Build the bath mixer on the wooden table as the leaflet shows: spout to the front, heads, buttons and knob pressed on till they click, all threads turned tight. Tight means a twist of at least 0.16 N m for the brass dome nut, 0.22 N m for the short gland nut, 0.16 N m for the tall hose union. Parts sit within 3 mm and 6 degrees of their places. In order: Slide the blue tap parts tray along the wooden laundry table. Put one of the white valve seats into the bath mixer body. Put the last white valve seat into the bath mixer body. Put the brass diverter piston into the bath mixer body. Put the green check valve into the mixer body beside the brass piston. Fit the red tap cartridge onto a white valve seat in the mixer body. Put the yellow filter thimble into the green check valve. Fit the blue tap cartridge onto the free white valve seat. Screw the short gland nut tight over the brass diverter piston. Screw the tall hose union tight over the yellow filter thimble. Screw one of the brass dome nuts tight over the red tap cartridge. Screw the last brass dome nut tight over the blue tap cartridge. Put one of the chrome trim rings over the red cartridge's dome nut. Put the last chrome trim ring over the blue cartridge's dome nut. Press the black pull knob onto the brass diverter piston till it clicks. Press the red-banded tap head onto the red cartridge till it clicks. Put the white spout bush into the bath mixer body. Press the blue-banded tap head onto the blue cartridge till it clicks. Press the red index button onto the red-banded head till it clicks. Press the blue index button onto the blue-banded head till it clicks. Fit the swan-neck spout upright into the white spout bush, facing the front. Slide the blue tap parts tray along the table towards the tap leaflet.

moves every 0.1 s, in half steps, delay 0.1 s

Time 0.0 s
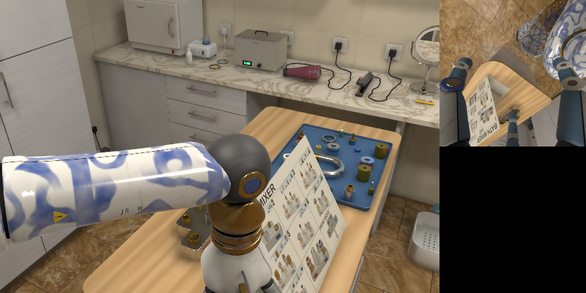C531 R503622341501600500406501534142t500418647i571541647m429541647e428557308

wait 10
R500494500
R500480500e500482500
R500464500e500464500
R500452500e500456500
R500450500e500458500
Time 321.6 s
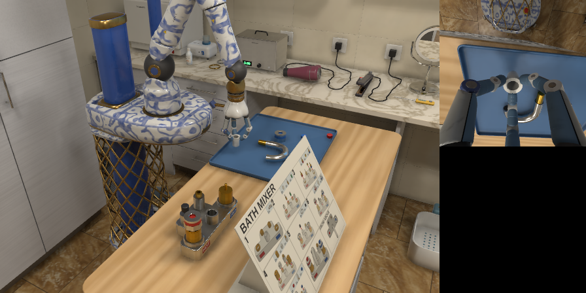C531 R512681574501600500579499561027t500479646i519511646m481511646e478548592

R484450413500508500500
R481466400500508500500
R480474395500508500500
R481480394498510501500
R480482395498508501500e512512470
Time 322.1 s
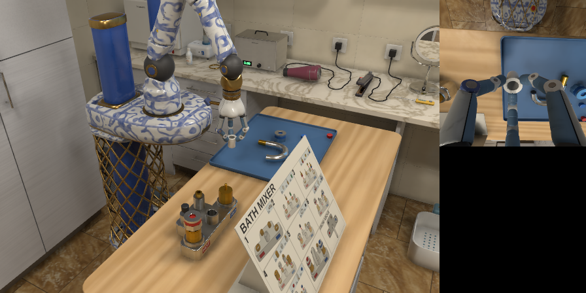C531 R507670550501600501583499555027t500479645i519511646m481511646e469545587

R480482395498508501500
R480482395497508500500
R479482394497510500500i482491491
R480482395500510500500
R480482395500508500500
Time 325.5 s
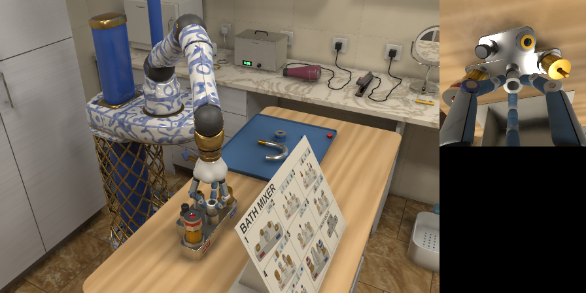C531 R491675469500600500594500534027t500479645i519511646m481511646e477577541

R500512500
R500510500
R500510500
R500510500
R500510500
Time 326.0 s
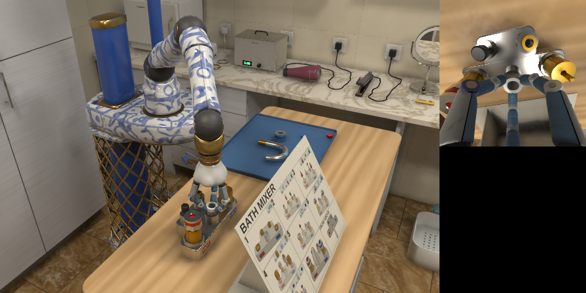C531 R491677469500600500594500534027t500479645i519511646m481511646e477578540

R500510500
R500512500
R500512500
R500510500
R500506500
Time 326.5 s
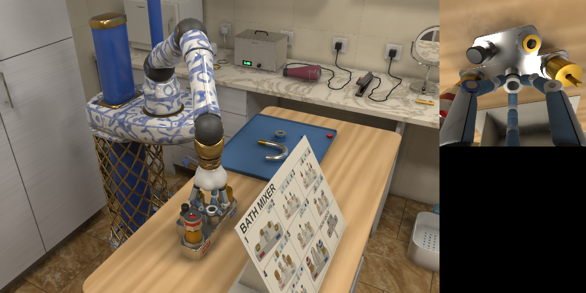C531 R491681469500600500594500534027t500479646i519511646m481511646e477579539

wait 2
R500502500t500506497i491495496m509495496
Rt500501500i499500500m501500500
Rt500499500i501500500m499500500
Rt500499500i501501500m499501500
Rt500498500i501501500m499501500
Rt500497500i502501500m498501500
Rt500490500i508505500m492505500
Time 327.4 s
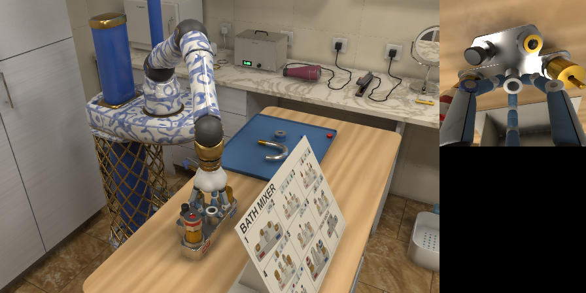C531 R491682469500600500594500534032t500476646i521512646m479512646e477580539

Rt500489500i509505500m491505500
hold
Rt500496501m496502501
hold
hold
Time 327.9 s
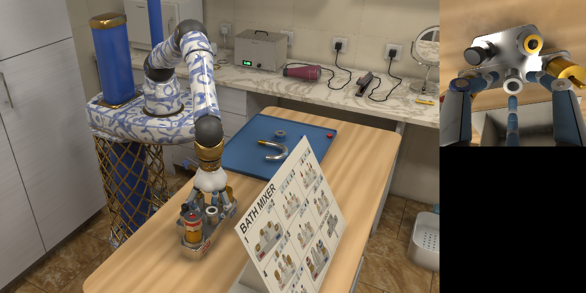C531 R491682469500600500594500534054t500464646i530517646m469517646e477580539

R500490500
R500474500
R505452509
R510430522
R524432545
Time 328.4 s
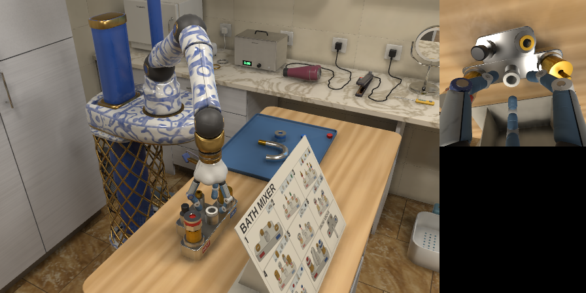C531 R491674470500600500594500534055t500464647i531517646m469518647e477577541

R538452572
R547478590e520452566
R551498598
R552510599
R549514599
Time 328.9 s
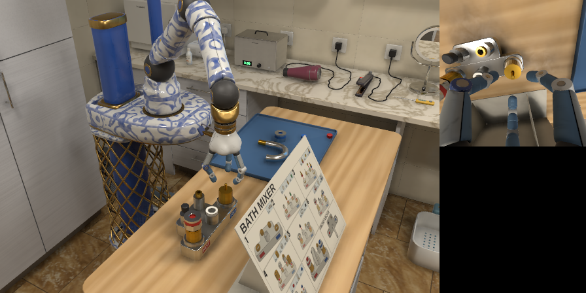C531 R502667491500600499594500534055t500464647i531517646m469518647e480563557

R549516599
R551516598
R551514598
R551514598501500502500
R549516599e520492551
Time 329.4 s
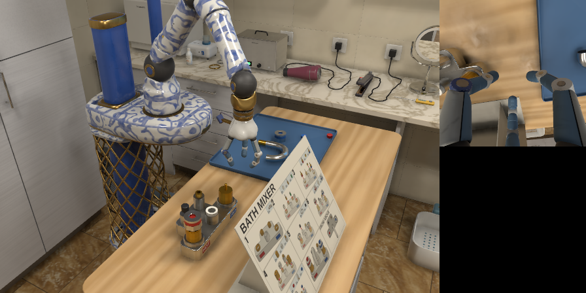C531 R516671517500600499594500533055t500464647i531517646m469518647e483557571

R551516598
R551514598
R551514598
R551514598
R551516598
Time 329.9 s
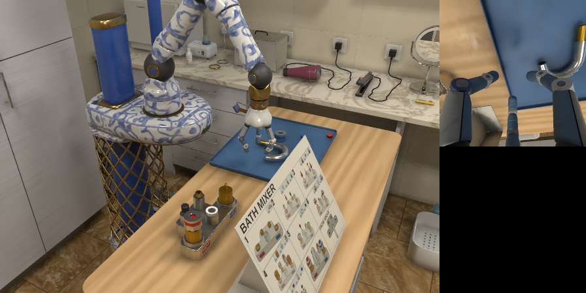C531 R530675544500600499594500533055t500464647i531517646m469518647e487555584

R549516599
R551514598
R551514598e525512550
R551516598
R549516599
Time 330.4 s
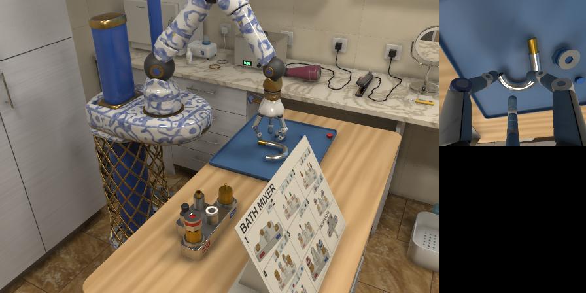C531 R544679570500600500594500533055t500464647i531517646m469518647e493557596

R548518595
R543520586
R539522574
R527522553
R517520530
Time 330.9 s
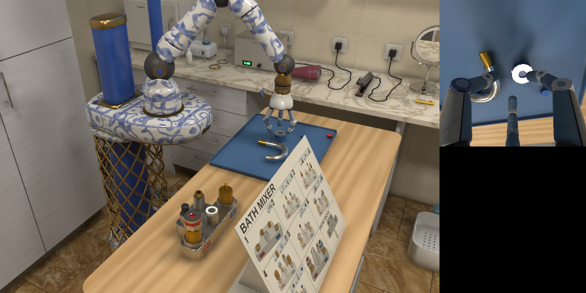C531 R555684593500600500594500533055t500464647i531517646m469518647e500563607

R507514512
R501506504
hold
hold
hold
hold
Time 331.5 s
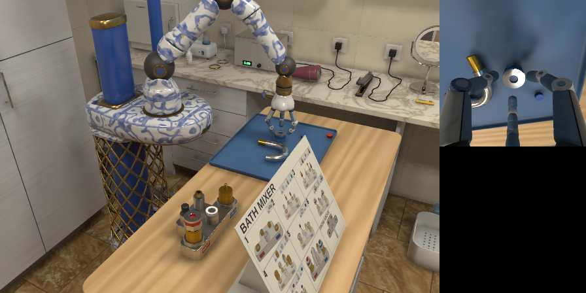C531 R557687596500600500594500533055t500464647i531517646m469518647e502565609

R501510502
R501522504
R500524503
R500520500
R500516500
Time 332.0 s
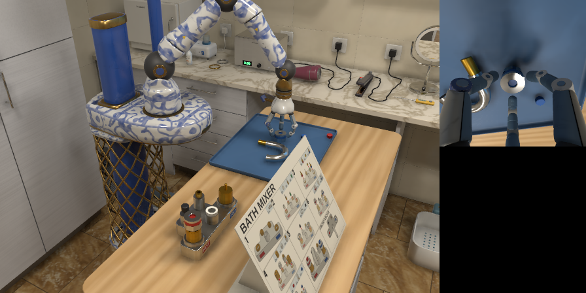C531 R557691597500600500594500534055t500464647i531517646m469518647e504567609

R500510500
R500506500
hold
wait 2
Rt500506500i496498501m505497500
Rt500512500i491495501m510494500
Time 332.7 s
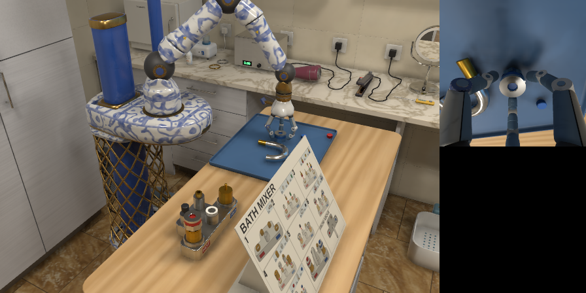C531 R557693597500600500594500534055t500464647i531517646m469518647e505568609

Rt500504499i496498499m505497499
Rt500511496i486492494m514492494
Rt500518492i477487488m523487488
Rt500523489i472484484m528484484
R499490498t500522490i473484485m527485485
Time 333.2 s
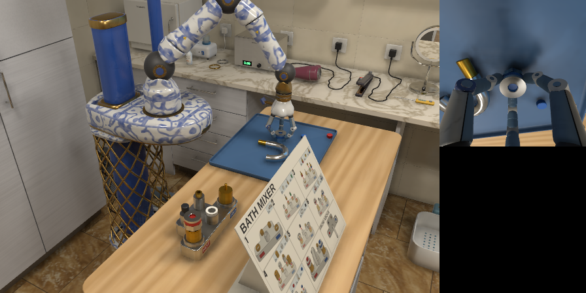C531 R557693597500600500594500534039t500472646i524514645m476513646e505568609

R499474498
R493456485
R480444462e467466491
R467444437
R459454420
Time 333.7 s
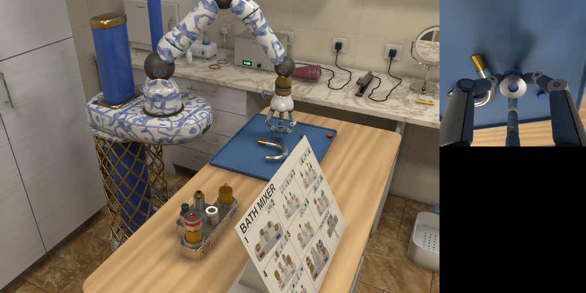C531 R555685593500600500594500533038t500473645i524514645m477513645e501563608

R454468408
R451476404
R451478404
R449480402498502501500
R449480402
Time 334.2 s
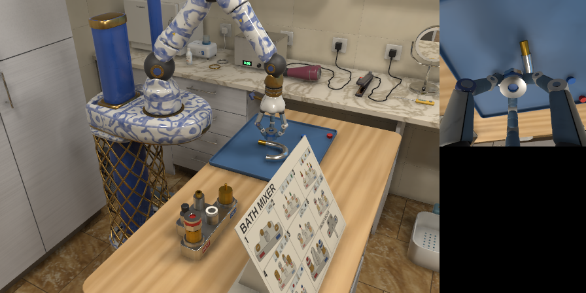C531 R543676569501600500594499534038t500473645i524514645m477513645e492556596

R451480404
R452480405
R452480405
R451480404500502500500e487500464
R449480402
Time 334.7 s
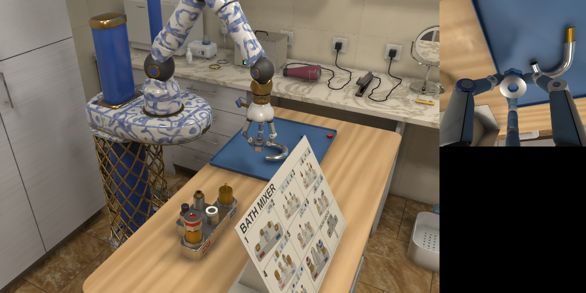C531 R529671543500600500594500533038t500473645i524514645m477513645e486554585

R452480405
R451480404
R449480402
R449480402
R451482404
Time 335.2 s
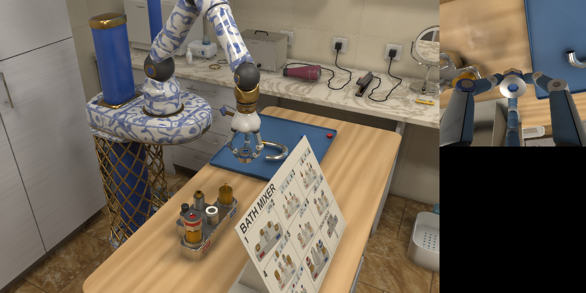C531 R516666517500600500595500532038t500473645i524514645m477513645e482555574

R452484405
R455488413
R461494426499502498500e499524460
R472502446e503522469
R485508469e501514479
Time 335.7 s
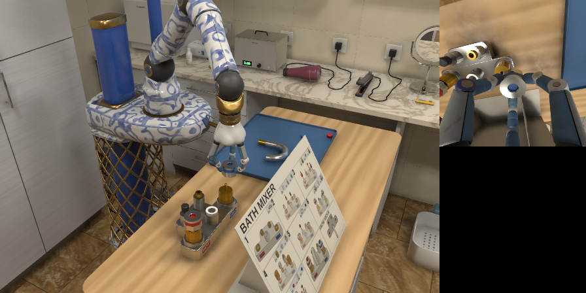C531 R503662493500600501595500532038t500473645i524514645m477513645e480561561

R492510483498500501500i474483485m526484485
hold
hold
hold
hold
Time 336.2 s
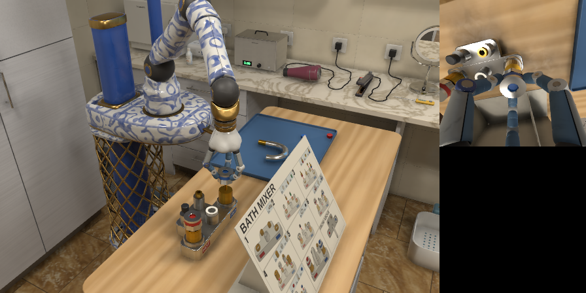C531 R501664489500600500595500531038t500473645i525513645m477513645e480563557

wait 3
R500500500
R500502500
R500504500
R500504500
R500506500
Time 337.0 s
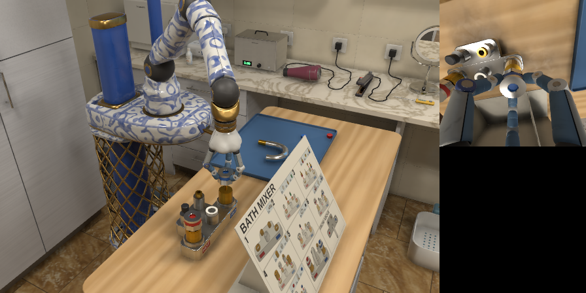C531 R501665489500600500595500531038t500473645i525513645m477513645e480563557

R500508500
R500508500
R500508500
R500508500
R500508500
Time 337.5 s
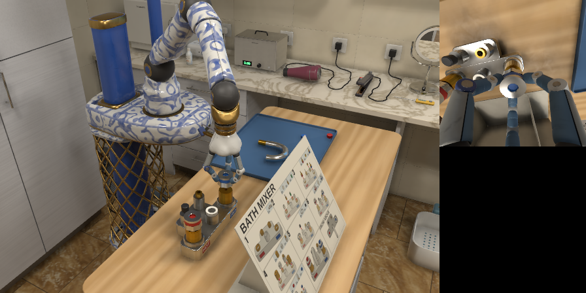C531 R501667488500600500595500531038t500473645i525513645m477513645e481564557

R500508500
R501508502
R500508503
R498510501
R500510500
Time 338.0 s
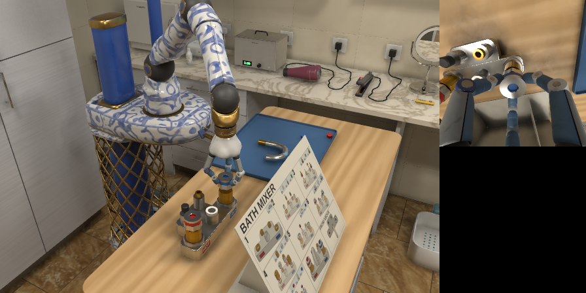C531 R501669489500600500595500531038t500473645i525513645m477513645e481565556

hold
hold
Ri473484485m525484485
hold
R500504500
R500508500
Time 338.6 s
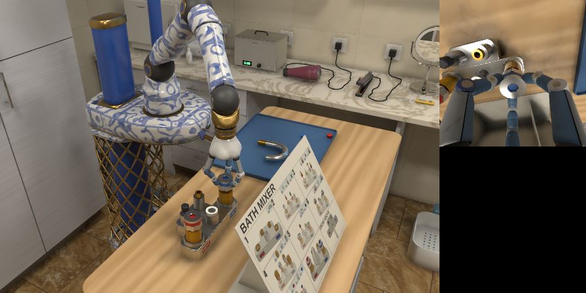C531 R501670489500600500595500531038t500473645i525513645m477513645e481565556

R500510500
R500512500
R500516500
R500518500
hold
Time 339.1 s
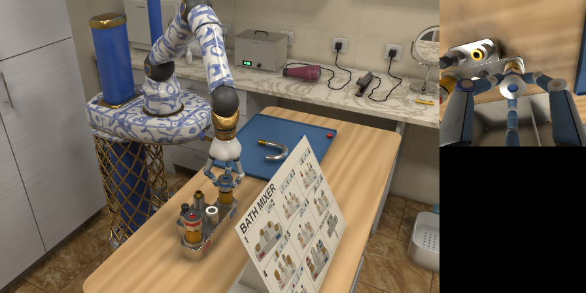C531 R501671488500600500595500531038t500473645i525513645m477512645e482566555

R500506500
R498498501
R500494500
R500492500
hold
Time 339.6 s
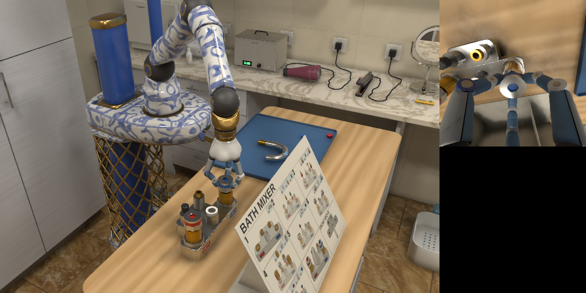C531 R501671489500600500595500531038t500473645i525513645m477512645e482566555

hold
R500498500
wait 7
R500500500t500516494i481488491m518489491
Rt500505498i494496498m506496498
Rt500499500i501500500m499500500
Rt500499500i501501500m499500500
Rt500499500i501501500m499501500
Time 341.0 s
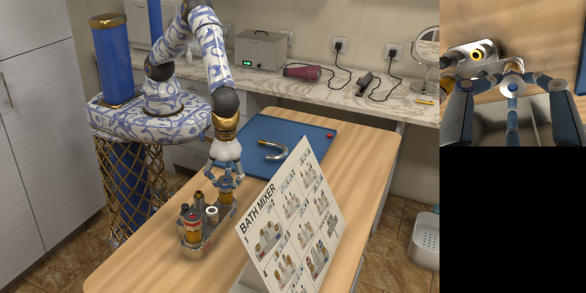C531 R501671488500600500595500531041t500471646i526514646m475513646e482566555

Rt500498500i501501500m499501500
Rt500497500i503501500m498501500
Ri502501500
Rm497501500
Rt500498500i501501500m497502500
R500494500
R500480500i501501501m498502501
R503462503t500499501
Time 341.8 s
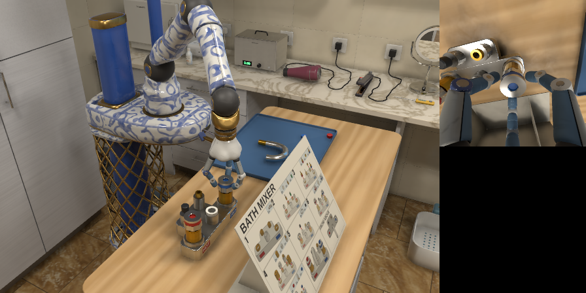C531 R501670488500600500595500531051t500466646i529516646m471516646e481566555

R515444516i501501500
R531438529500504500500
R552452548500510500500
R567474561500516500500
R576490569501518502500
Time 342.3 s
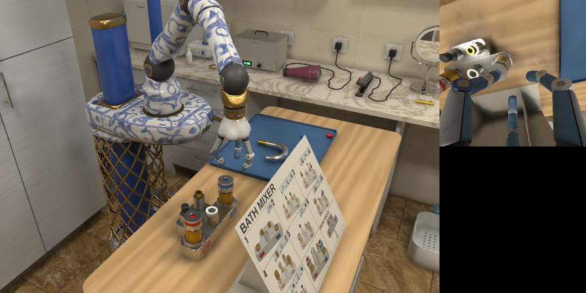C531 R509658496500600499596500526053t500465647i531517646m470517647e481560563

R575500571501520502500
R575504571500520500500
R578506571502520499500
R578506571502518499500e533508538
R576508569500518500500
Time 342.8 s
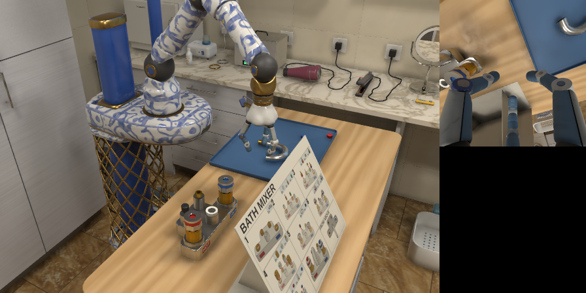C531 R530658515500600500600500508053t500465647i531517646m470517647e487558574

R576508572500520500500
R576506569500520500500
R575506568502518499500
R571506566502518499500
R561504556500516500500
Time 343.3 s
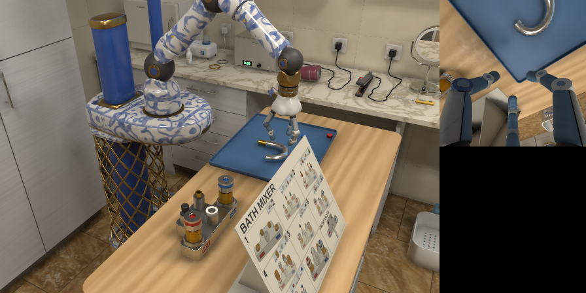C531 R551660534500600500600500491053t500465647i531517646m470517647e496562583

R549504545500510500500
R534502529
R519502518502502499500
hold
R501500502
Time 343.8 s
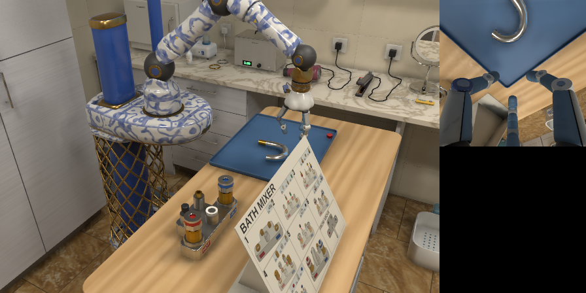C531 R561661543499600500599501484053t500465647i531517646m470517647e501565588

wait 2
B500501500
B498507500
B496517500
B494527500
B493533499
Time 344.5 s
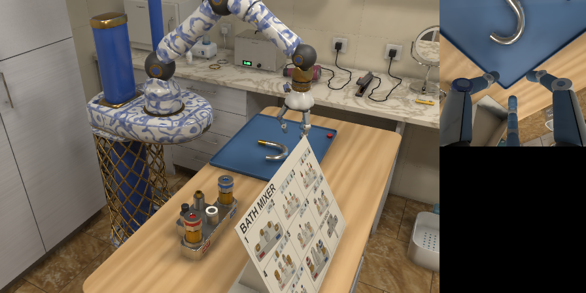C531 R561661546500600501599500484053t500465647i531517646m470517647e502565591

B492535499
B492531500
B494523500
B497513500
hold
